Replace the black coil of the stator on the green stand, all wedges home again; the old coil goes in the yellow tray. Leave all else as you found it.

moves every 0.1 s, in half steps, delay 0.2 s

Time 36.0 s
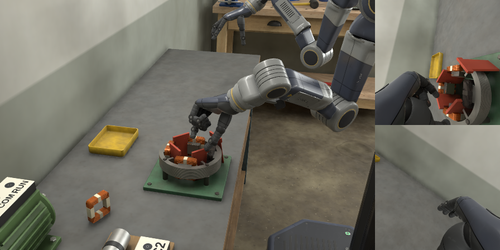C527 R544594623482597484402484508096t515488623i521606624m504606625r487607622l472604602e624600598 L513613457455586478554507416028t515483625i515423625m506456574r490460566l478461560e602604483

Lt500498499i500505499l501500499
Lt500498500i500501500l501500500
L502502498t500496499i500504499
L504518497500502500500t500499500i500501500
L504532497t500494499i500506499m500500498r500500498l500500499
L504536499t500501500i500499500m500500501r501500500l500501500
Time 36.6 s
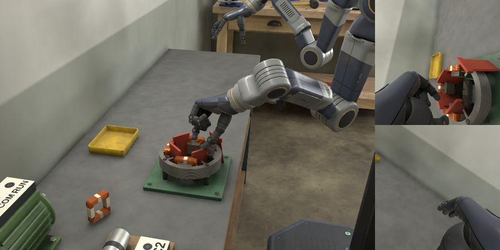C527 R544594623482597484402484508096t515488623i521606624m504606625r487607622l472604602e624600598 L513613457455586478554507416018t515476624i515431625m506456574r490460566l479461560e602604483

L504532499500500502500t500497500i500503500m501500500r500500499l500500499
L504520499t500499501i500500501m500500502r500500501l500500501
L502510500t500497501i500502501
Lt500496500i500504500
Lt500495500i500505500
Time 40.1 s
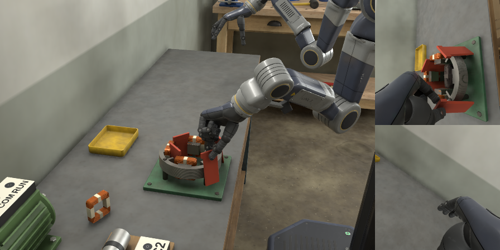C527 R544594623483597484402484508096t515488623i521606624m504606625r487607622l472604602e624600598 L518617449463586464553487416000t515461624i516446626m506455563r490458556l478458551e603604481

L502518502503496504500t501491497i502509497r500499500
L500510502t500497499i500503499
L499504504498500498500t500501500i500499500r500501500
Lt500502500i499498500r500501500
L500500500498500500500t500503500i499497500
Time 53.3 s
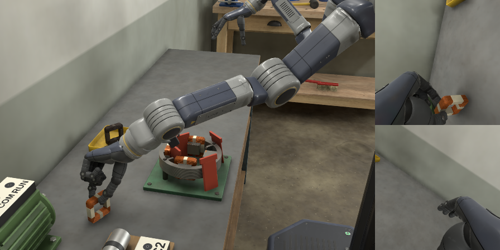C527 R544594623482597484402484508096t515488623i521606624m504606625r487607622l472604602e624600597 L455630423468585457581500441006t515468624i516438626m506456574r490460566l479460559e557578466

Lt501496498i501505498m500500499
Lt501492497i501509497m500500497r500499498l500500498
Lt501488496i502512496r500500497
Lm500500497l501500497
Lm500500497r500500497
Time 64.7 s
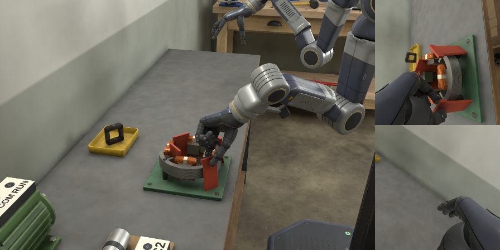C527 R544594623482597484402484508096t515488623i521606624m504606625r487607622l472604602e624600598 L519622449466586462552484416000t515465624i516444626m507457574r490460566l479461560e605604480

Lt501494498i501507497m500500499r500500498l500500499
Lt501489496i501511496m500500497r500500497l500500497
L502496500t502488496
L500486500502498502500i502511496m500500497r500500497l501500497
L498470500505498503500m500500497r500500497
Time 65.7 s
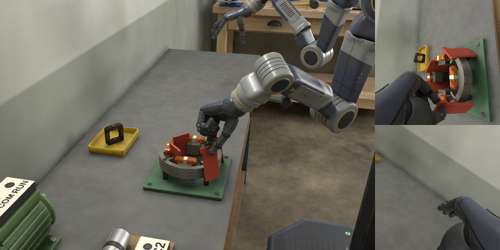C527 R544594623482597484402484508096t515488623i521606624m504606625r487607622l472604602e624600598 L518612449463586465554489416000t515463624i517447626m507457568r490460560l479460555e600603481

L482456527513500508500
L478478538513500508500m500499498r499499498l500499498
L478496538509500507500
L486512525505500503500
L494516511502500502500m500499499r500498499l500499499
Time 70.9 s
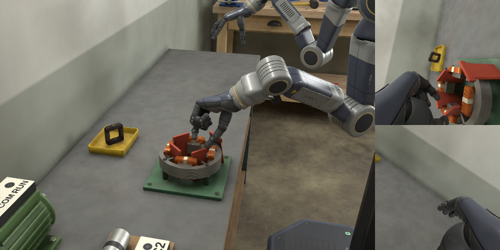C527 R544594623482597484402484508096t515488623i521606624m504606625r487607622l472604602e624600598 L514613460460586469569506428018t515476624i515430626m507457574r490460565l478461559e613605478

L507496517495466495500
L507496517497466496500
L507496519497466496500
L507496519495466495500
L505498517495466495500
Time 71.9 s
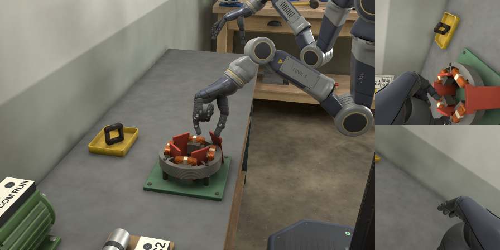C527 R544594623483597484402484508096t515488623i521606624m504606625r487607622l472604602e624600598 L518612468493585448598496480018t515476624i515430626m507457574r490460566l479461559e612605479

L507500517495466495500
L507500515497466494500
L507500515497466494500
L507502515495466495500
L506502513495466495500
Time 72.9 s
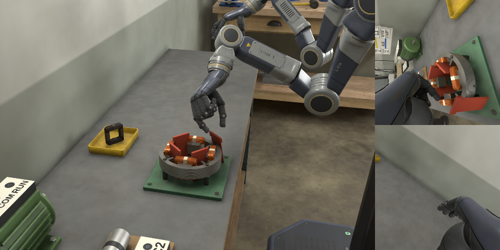C527 R544594623482597484402484508096t515488623i521606624m504606625r487607622l472604602e624600598 L522613477535580451590487542018t515476624i515430626m507457574r490460566l479461559e597598499

hold
hold
L502500498
hold
hold
L502502498
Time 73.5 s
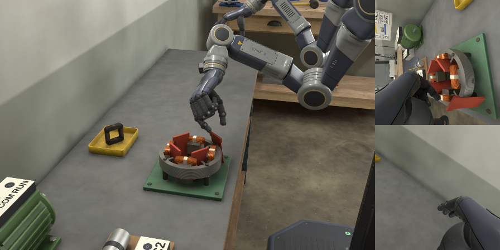C527 R544594623482597484402484508096t515488623i521606624m504606625r487607622l472604602e624600598 L523613478542579455583487554018t515476624i515430626m507457574r490460566l479461559e594596502

hold
hold
L504518497502498498500
L506534499504496497500t500496500i500504500
L506538499t500497500i500504499
L504532499t501493499i501509498m500500498r500500497l500500498
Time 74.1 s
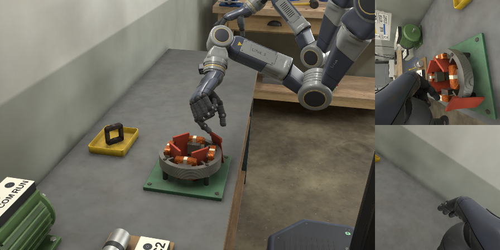C527 R544594623482597484402484508096t515488623i521606624m504606625r487607622l472604602e624600598 L523615478542579455583486554018t515476624i515430626m507457574r490460566l479461559e595597502

L504520497t500496500i500505500m500500501r500501500l500501500
L502510498500500500500i500502501r500500501l500500501
Lt500498501i500502501
Lt500497500i501505500
Lt500496500i501506500
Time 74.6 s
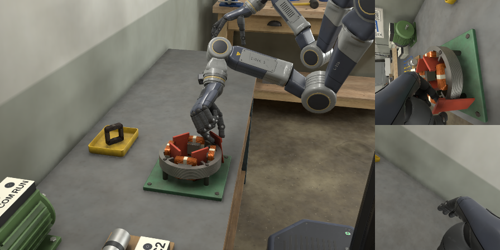C527 R544594623482597484402484508096t515488623i521606624m504606625r487607622l472604602e624600598 L524622478544579456582485555008t515470624i515437625m507457574r490460566l479461559e597598500

Lt500495500i501505500
Li500505500
Lt499496500i500505500
Lt499496500i500505500
Lt500499499i500502499
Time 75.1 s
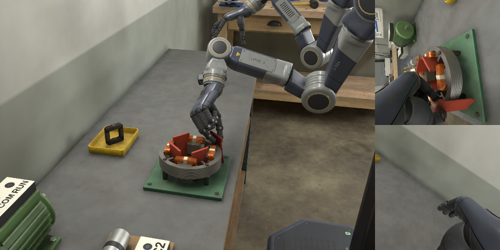C527 R544594623482597484402484508096t515488623i521606624m504606625r487607622l472604602e624600598 L524622478544579456582485555000t515465624i516443626m507457575r490460566l479461560e596598500

Lt501495498i501506497m500500499r500500499l500500499
Lt502490497i502510496m500500497r500500497l500500497
L502498500t502488496i502511496
L502486500498502502500m500500497r500500497l501500497
L500470500497502505500m500500497r500500497l501499498
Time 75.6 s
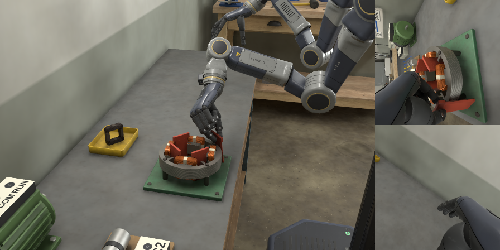C527 R544594623482597484402484508096t515488623i521606624m504606625r487607622l472604602e624600598 L524622478544579456582485555000t515464624i516447625m507457573r490460565l479461559e596598500

L502454500495502507500t501490497i502511496m500500497r500500497l501499498
L504440501495502507500m500500497r500500497l500500498
L509432503495502509500
L504430501494500511500m500500497r500500497l500500498e493490519
L490440491492500511500
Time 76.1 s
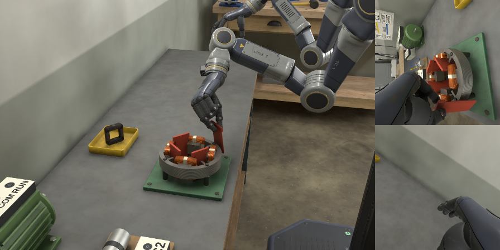C527 R544594623482597484402484508096t515488623i521606624m504606625r487607622l472604602e624600598 L524613479539579453584490554000t515463624i517447625m507457569r490460561l479460555e596597501

L472456480490500512500m500500497r500499498l500499498
L463480472492500511500
L463498472493500509500
L476510480m500499498r499499499l500499499
L490518489499500504500
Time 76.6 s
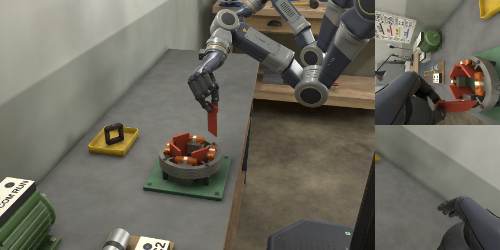C527 R544594623482597484402484508096t515488623i521606624m504606625r487607622l472604602e624600598 L519599476530579447584503554000t515463624i517447625m507456565r490459558l479459552e592595503

hold
L502504498t502489497r500499499
hold
hold
hold
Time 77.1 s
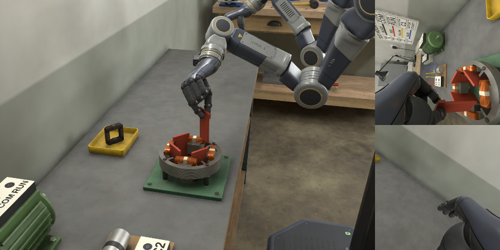C527 R544594623482597484402484508096t515488623i521606624m504606625r487607622l472604602e624600598 L515602473528579446584507554000t515463624i517447625m507455563r490458556l478458551e592596502

L504502499498494502500
L504506499495488505500
L504508499496490503500
L504510499
L504510497
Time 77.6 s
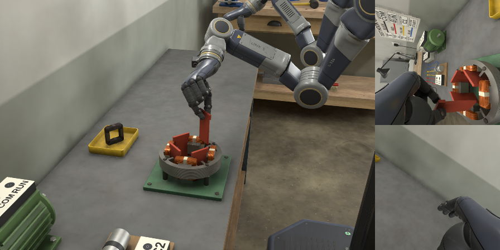C527 R544594623482597484402484508096t515488623i521606624m504606625r487607622l472604602e624600598 L515603473529579446581509557000t516463624i517447626m507455563r490458556l478458551e592596502

L504510499
L504510499
L504508499
L502510500
L502510500
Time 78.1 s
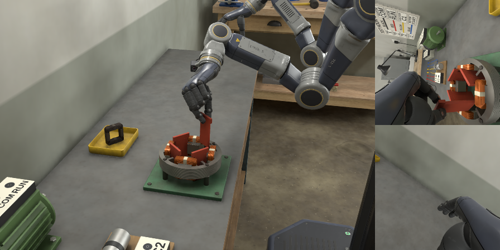C527 R544594623482597484402484508096t515488623i521606624m504606625r487607622l472604602e624600598 L516605473530579446580509559000t516463624i517447626m507455563r490458556l478458551e593596502

L502510498
L502510498
L502510498
L502508498
L502504498t503489496r500499500
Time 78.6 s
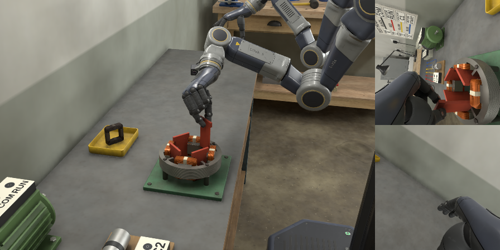C527 R544594623482597484402484508096t515488623i521606624m504606625r487607622l472604602e624600598 L516609473530579446580509559000t516463624i517447626m507455563r490458556l478458551e593597501

hold
hold
hold
hold
hold
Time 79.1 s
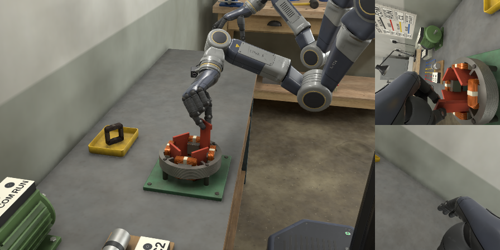C527 R544594623482597484402484508096t515488623i521606624m504606625r487607622l472604602e624600598 L516610473530579446580509559000t516462624i517447626m507455563r490457556l478458551e594597500

hold
L502496498
hold
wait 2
L502516500
L502532500
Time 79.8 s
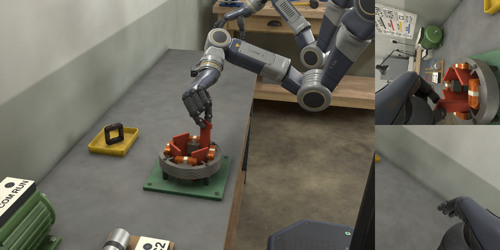C527 R544594623482597484402484508096t515488623i521606624m504606625r487607622l472604602e624600598 L516609473530579446580509559000t516462624i517447626m507455563r490457556l478458551e594597500

L502542498500500502500
L502544498
L502538498
L502526498t502492497i501508497
L502516498t501497499i500503499
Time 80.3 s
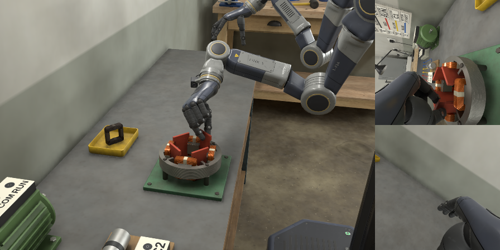C527 R544594623482597484402484508096t515488623i521606624m504606625r487607622l472604602e624600598 L516619473530579446580510559000t516463624i517447626m507455563r490457556l478458551e596598498

Lt500501500i500499500
Lt500502500i500498500
Lt501503500i500497500
Lt501504500i500496500
L502500498t500511500i499487500m500499503r500502503l501502502
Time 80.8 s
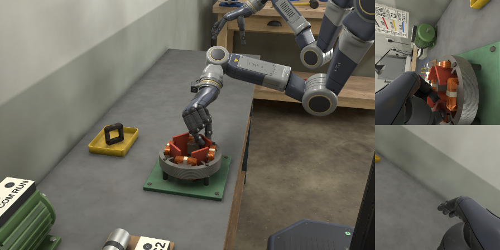C527 R544594623482597484402484508096t515488623i521606624m504606625r487607622l472604602e624600598 L516622473529579446580510559000t516465624i517445626m507455563r490457556l478458551e597599497

Lt499510500i498487500m500501504r500501503l501503503
Lm500501508r500502507l500502506
Lm500501508r500501505
Lm500500503r500500504l500500503
L502488500m499500502r500500502l501500502
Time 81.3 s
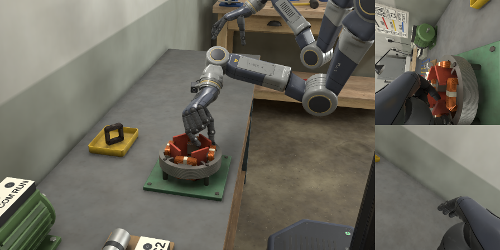C527 R544594623482597484402484508096t515488623i521606624m504606625r487607622l472604602e624600598 L516622473529579446580510559017t516475624i515431626m507456567r490459560l479461555e597599497

L502472500m499500502r500500502
L503456504t500509500i500492499l500500502
L506446511t500517500i500483499m500500502r500501501l500500501
L511442533t500524500i500476500
L519442554t500525500i500475500r500500501e492482536
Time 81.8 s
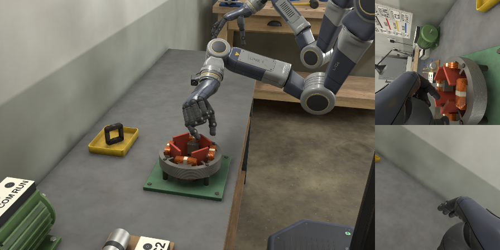C527 R544594623482597484402484508096t515488623i521606624m504606625r487607622l472604602e624600598 L516615474529579446580510559025t515481624i515426625m506457574r490459565l479461559e596598498

L523446567t500520499i500482499
L524448573i500490498
L524448571e501470555
L523450567e509462567
L519460556t500501500e512464559
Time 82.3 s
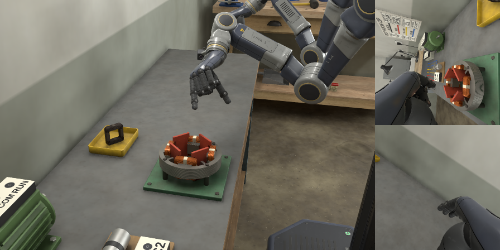C527 R544594623482597484402484508096t515488623i521606624m504606625r487607622l472604602e624600598 L521600490529579446580510559070t515511623i515396624m506457574r490460566l479461559e594594507

L514472538e509470545
L507484519e506480527
Le502490512
hold
hold
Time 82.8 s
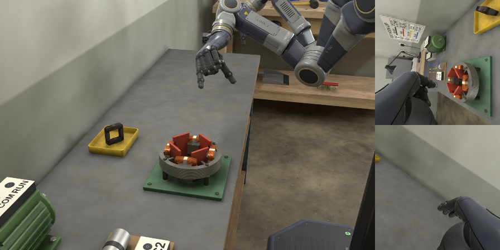C527 R544594623482597484402484508096t515488623i521606624m504606625r487607622l472604602e624600598 L525592502529579446580510559071t515512623i515396624m506457574r490460566l479461559e597586520

hold
hold
hold
hold
hold
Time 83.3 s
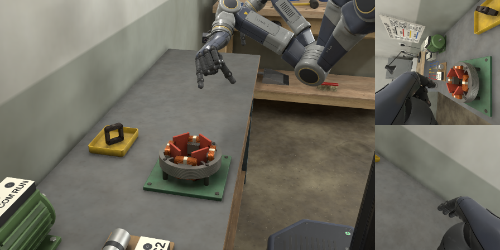C527 R544594623482597484402484508096t515488623i521606624m504606625r487607622l472604602e624600598 L524592502529579446580510559071t515512623i515396624m506457574r490460566l479461559e597586520

hold
hold
hold
hold
hold
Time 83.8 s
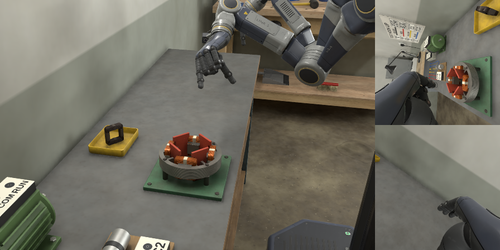C527 R544594623482597484402484508096t515488623i521606624m504606625r487607622l472604602e624600598 L524592502529579446580510559071t515512623i515396624m506457574r490460566l479461559e597586520

done
